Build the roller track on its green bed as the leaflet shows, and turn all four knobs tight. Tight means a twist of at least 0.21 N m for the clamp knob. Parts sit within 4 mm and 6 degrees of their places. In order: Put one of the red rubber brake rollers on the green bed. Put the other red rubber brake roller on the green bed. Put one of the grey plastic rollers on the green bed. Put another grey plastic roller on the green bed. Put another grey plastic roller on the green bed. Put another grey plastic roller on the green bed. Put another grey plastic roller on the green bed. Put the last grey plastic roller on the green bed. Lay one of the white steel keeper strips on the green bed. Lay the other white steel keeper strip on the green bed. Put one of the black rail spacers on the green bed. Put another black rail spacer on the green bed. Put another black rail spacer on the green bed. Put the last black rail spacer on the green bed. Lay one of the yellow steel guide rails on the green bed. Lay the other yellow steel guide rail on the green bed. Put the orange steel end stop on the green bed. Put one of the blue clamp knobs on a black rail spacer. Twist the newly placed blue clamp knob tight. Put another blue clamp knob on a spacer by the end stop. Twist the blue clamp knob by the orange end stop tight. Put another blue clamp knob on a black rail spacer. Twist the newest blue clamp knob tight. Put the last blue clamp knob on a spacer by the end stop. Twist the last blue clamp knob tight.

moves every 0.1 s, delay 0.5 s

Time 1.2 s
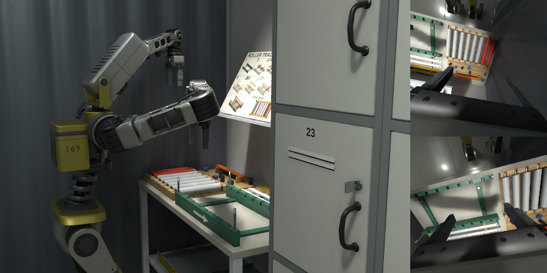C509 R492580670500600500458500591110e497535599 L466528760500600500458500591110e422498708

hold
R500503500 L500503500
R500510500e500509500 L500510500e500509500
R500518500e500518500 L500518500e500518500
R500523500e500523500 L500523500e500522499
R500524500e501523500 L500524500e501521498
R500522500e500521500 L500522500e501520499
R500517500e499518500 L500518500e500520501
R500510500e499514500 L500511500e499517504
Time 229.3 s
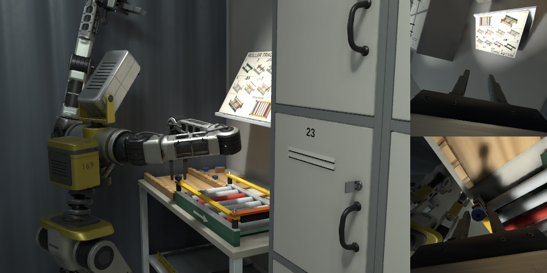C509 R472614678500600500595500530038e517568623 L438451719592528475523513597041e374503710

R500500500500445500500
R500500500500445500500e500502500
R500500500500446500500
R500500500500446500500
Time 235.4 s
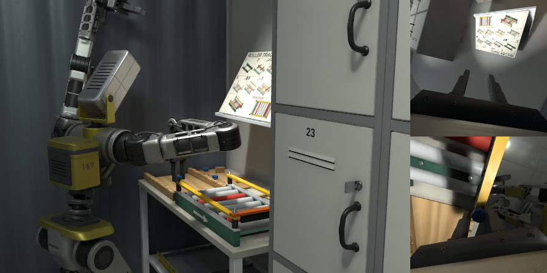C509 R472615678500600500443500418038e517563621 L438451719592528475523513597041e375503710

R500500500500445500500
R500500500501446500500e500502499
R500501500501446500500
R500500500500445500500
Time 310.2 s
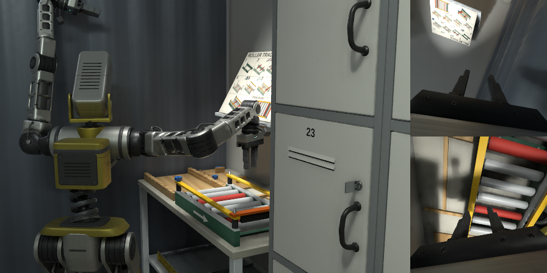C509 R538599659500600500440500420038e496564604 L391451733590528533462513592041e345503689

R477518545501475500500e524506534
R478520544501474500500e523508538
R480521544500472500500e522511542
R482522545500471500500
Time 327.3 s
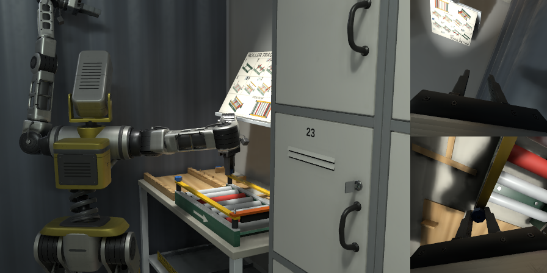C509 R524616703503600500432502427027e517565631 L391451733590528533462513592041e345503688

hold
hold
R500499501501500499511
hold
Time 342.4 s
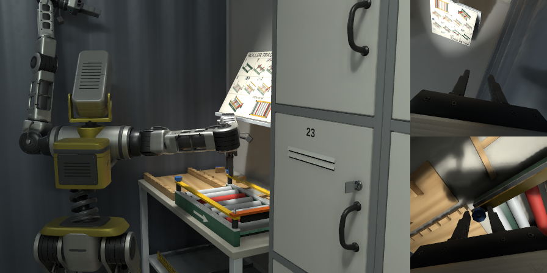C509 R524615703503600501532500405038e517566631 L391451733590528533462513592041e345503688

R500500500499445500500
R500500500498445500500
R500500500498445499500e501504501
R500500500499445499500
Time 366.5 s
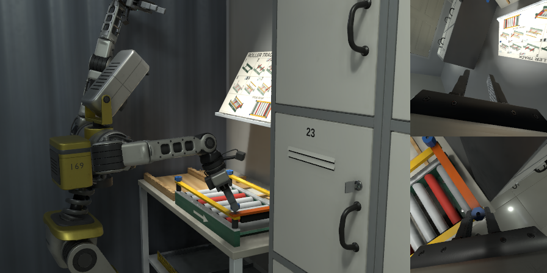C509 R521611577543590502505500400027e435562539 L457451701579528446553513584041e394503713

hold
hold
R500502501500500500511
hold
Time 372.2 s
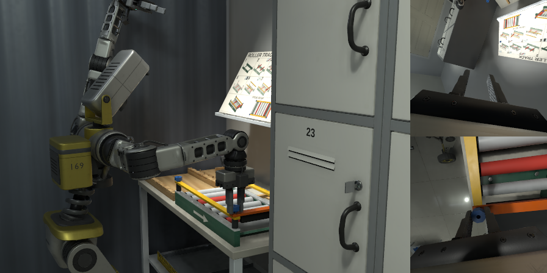C509 R520614576500600500590500544027e457567542 L457451701579528446553513584041e394503713

R501499502500556500500
R502499502500556500500e501502500
R502499501500555499500
R502499501500555499500
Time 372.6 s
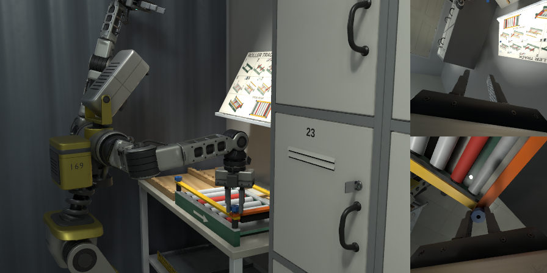C509 R520614576500600500589500454027e457566542 L457451701579528446553513584041e394503713

R502499501500556499500
R502499501500556499500
R502499501500556499500e501502500
R502499500500556500500
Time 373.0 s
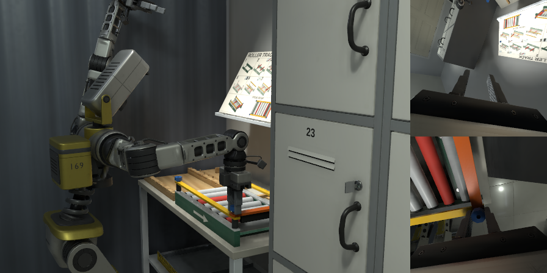C509 R520614576499600500525500403027e457566542 L457451701579528446553513584041e394503713

R502499500500556500500
R502499500499556500500
R501499500499556500500
R501499500500556500500
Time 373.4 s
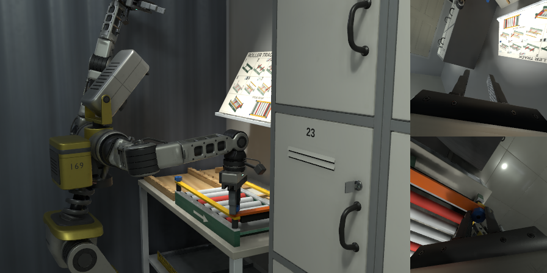C509 R520614577499600500446500416027e457565542 L457451701579528446553513584041e394503713

R501499500500555500500e500501500
R501499500499552500500 Le500500500
R501499500500539500500
R500499500500524500500
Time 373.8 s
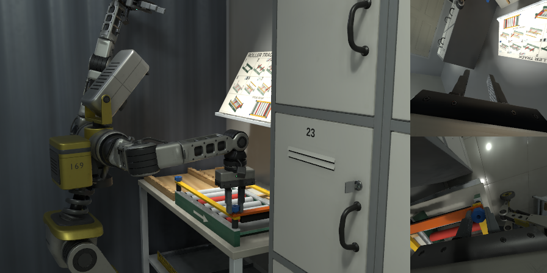C509 R520614577499600500404500474027e457565542 L457451701579528446553513584041e394503713

R500499500500512500500
hold
hold
hold
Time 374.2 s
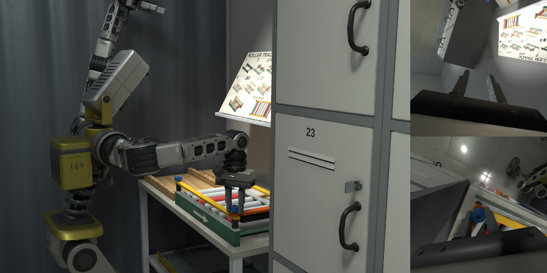C509 R520614577500600500419500559027e457564543 L457451701579528446553513584041e394503713

hold
R500498500
hold
hold
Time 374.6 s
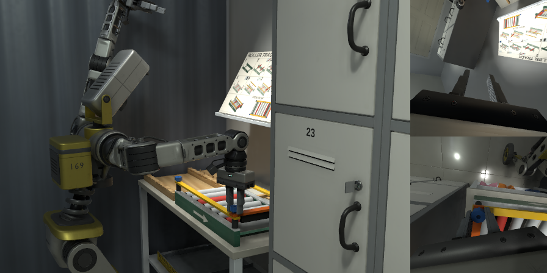C509 R520614577500600500429500570027e457564543 L457451701579528446553513584041e394503713

R500498501500500500511
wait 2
R500500500
R500500500500487500500
R500500500500466500500
R500500500500451500500
R500500500500446500500e500505499
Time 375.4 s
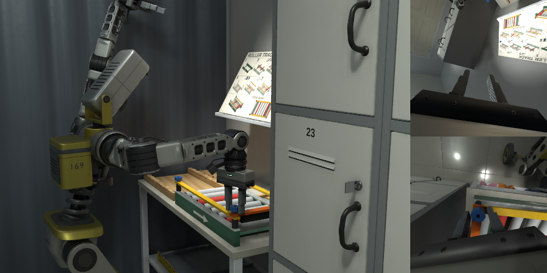C509 R520613577500600500429500570038e457564543 L457451701579528446553513584041e394503713

R500500500500445500500
R500501500500445500500
R500500500500446500500
R500500500500446500500
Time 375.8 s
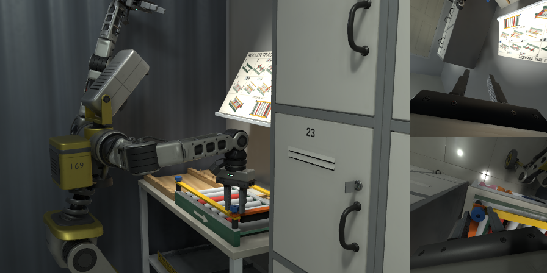C509 R520613577500600500410500543038e457564543 L457451701579528446553513584041e394503713

R500500500500445500500
R500500500500445500500
R500500500500446500500e500504499
R500500500500446500500
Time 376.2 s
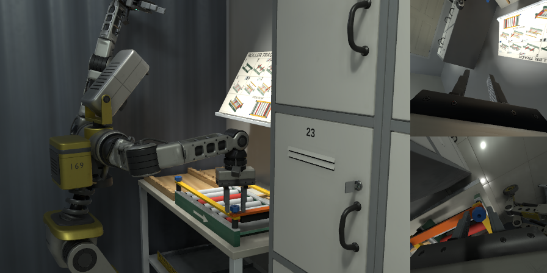C509 R520613577500600500407500463038e457565543 L457451701579528446553513584041e394503713

R500500500500445500500
R500500500500445500500
R500500500501446500500
R500500499501446500500
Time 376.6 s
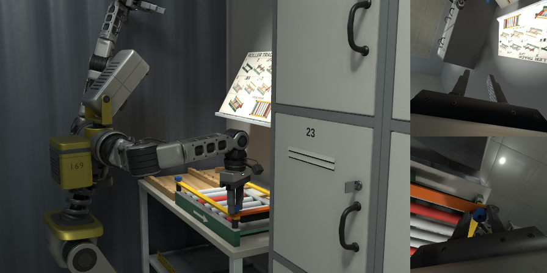C509 R520613577500600500465500406038e457566543 L457451701579528446553513584041e394503712

R500500499500446499500e498503499
R500500500500445499500
R500500501500445500500
R500500500500446500500
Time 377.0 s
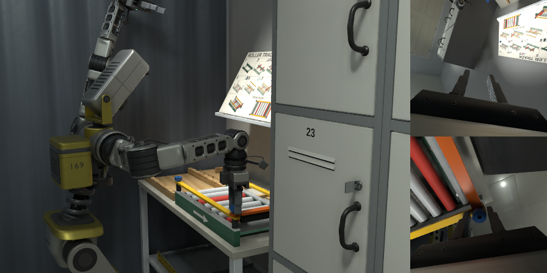C509 R520613577500600500545500411038e457566542 L457451701579528446553513584041e394503712

R500500500500446500500
R500500500500445500500
R500500500500445500500e501504500
R500500500500446500500
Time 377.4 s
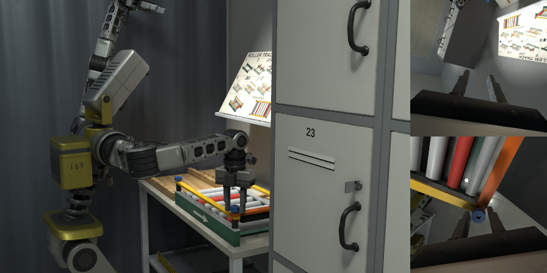C509 R520613577500600500593500462038e457567542 L457451701579528446553513584041e394503713

R500500500500446500500
R500500500500445500500
R500500500500454500500
R500500500500469500500
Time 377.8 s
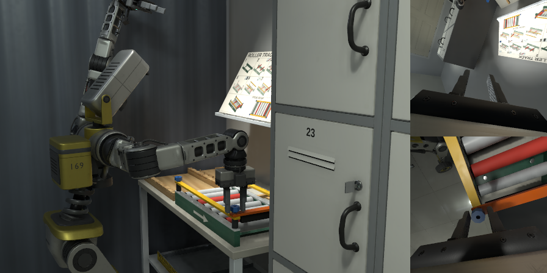C509 R520613577500600500585500552038e457567542 L457451701579528446553513584041e394503713

R500500500500483500500
hold
R500500500500499500500
hold
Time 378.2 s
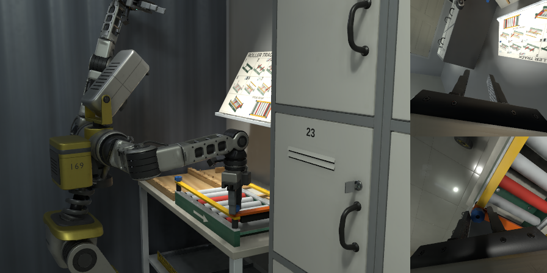C509 R520613577500600500521500598038e457567542 L457451701579528446553513584041e394503713

R500500500500500500481
hold
hold
hold
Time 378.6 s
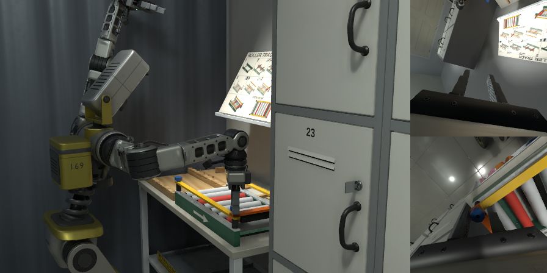C509 R520613577500600500500500600038e457567542 L457451701579528446553513584041e394503713

R500500501500512500500
R500500501500534500490e501501500
R500500501500550500500
R500500501500555500500
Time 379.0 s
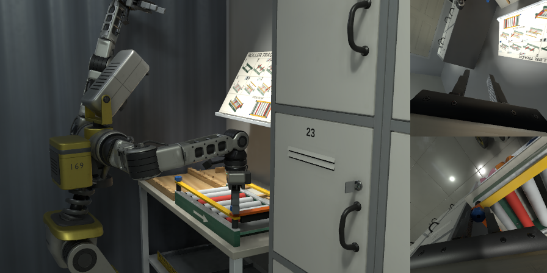C509 R520613577500600500499500600027e457567542 L457451701579528446553513584041e394503713

R500500502500555500500
R500499502500555500500e501502500
R500499502500555500500
R500499502500555500500
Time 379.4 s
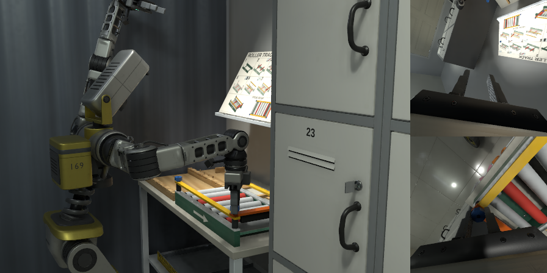C509 R520613576500600500542500591027e457567542 L457451701579528446553513584041e394503713

R501499502500555500500
R501499502500555500500
R501499502500556500500
R501499502500556500500e501502500
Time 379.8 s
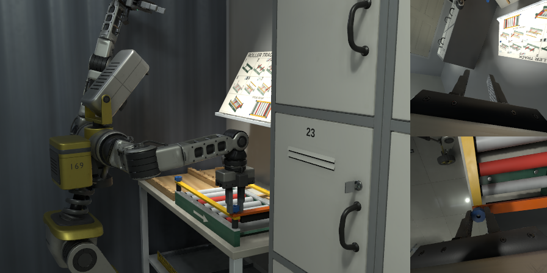C509 R520613576500600500595500531027e457567542 L457451701579528446553513584041e394503713

R501499502500555500500
R501499502500555500500
R502499502500555500500
R502499502500555500500
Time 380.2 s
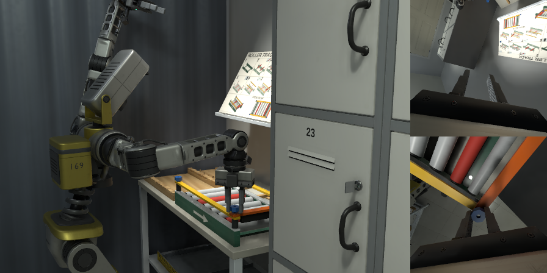C509 R520613576500600500592500461027e457566542 L457451701579528446553513584041e394503713

R502499501500556500500e501502500
R502499501500556499500
R502499501500555499500
R502499501500555500500
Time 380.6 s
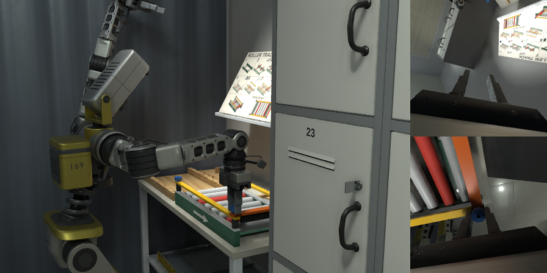C509 R520613576500600500524500403027e457566542 L457451701579528446553513584041e394503713

R502499501500556500500
R502499501500556500500e501501500
R501499501500555500500
R501499500500555500500
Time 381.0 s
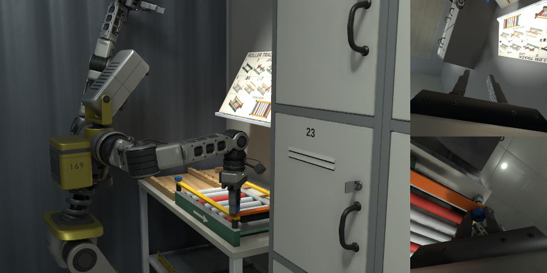C509 R520613577500600500453500412027e457566542 L457451701579528446553513584041e394503713

R501499500500555500500
R501499500500555500500
R501499501500547500500e501502500
R501499501500531500500
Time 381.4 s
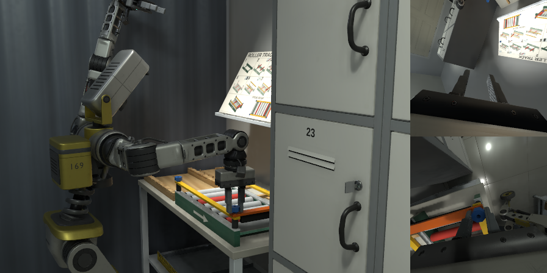C509 R520614577500600500401500484027e457565542 L457451701579528446553513584041e394503713

R500499501500517500500
hold
hold
hold
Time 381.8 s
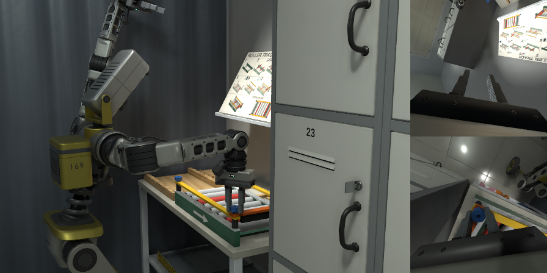C509 R520614577500600500415500553027e457564543 L457451701579528446553513584041e394503713

R500499501500500500511
hold
hold
hold
